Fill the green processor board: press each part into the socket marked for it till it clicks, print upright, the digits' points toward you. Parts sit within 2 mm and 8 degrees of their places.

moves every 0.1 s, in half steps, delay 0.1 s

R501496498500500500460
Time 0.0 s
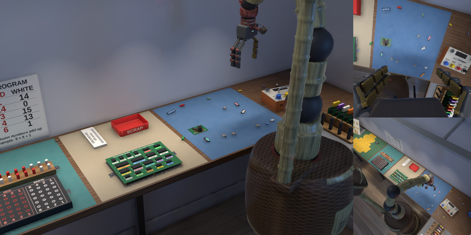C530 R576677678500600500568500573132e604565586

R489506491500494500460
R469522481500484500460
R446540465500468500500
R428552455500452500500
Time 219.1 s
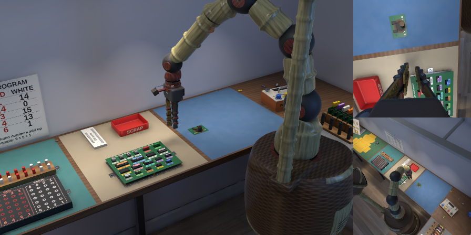C530 R498728638500600499543499410019e559585596

R581498611503506500500
R579496612501508498500
R581498613501508498500
R582498615501508498500
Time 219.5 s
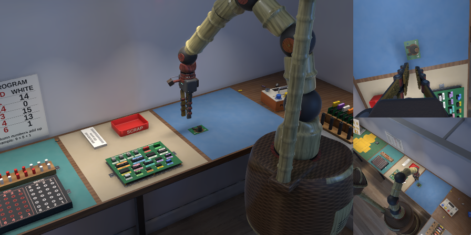C530 R513728659500600499539499408019e566586606

R582498615503506500500
R581498613503506500500
R581498611501508498500
R579500609501508498500
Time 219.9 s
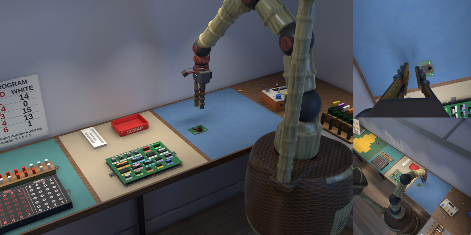C530 R529728682499600499534500406019e573588616

R577498612503506500500
R578498611503506500500
R579498609501508498500
R579498609501508498500
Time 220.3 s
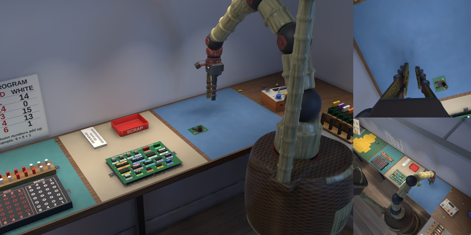C530 R545728704499600499529499404019e579592628

R579498612501506498500
R581498613503506500500
R579498612503506500500
R577498608503506500500
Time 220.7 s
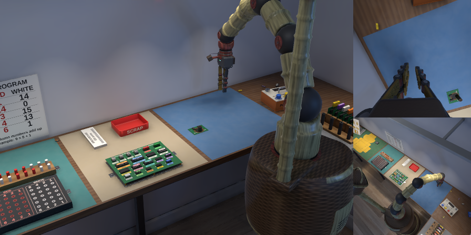C530 R561729726499600499525499403019e586600641

R576498607502504497500
R576502607502504497500
R572510601503504500500
R566522591503504500500
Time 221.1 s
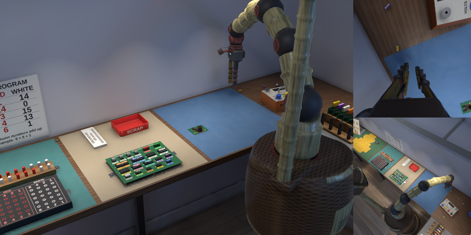C530 R577729748500600499521499402019e592612654

R552536570503504500500
R535544549
R518546525
R505536509
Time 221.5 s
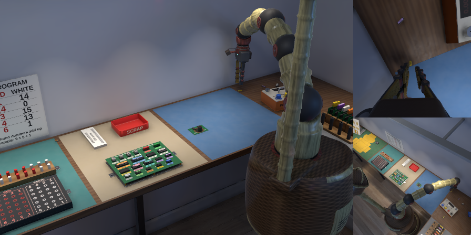C530 R587737762500600499519499402019e598626664

R500524500
R500510497
hold
hold
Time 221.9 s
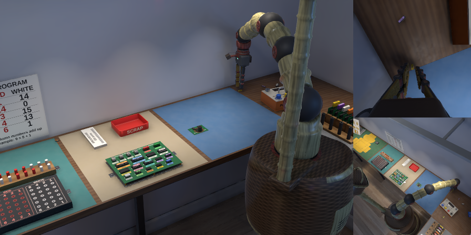C530 R587742763500600500519500402019e598631666

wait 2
R498498496
R498498493
R496496492
hold
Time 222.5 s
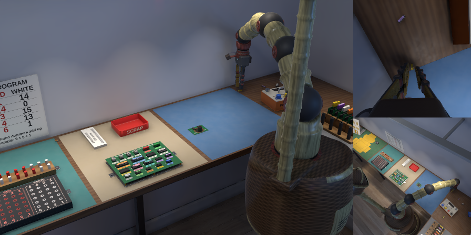C530 R587742762500600500519500402019e598631666

hold
hold
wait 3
R501508498
R503518500500498500500
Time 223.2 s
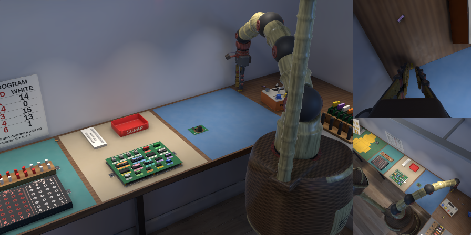C530 R586742762500600500519500402019e598630666

R503524500
R501518498
R501510496
R499506494
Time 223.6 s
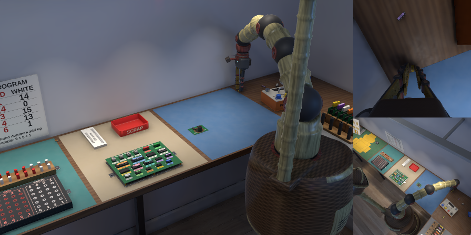C530 R587747763500600500520500402019e598634667

hold
hold
hold
R500496497500500500481
hold
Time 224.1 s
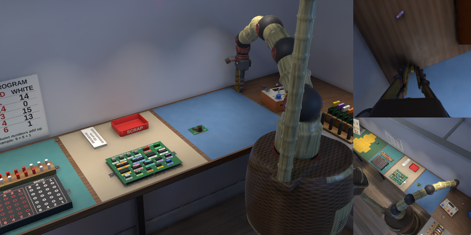C530 R587748763500600500520500402019e598634667

hold
hold
hold
hold
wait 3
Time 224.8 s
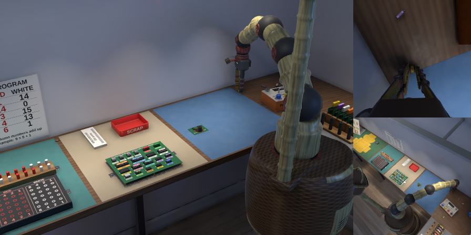C530 R587748763500600500520500402017e598634667

hold
hold
hold
hold
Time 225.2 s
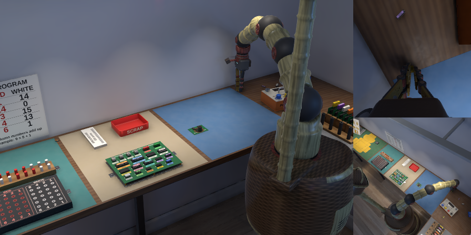C530 R587748763500600500520500402007e598634667

hold
hold
hold
R499466494
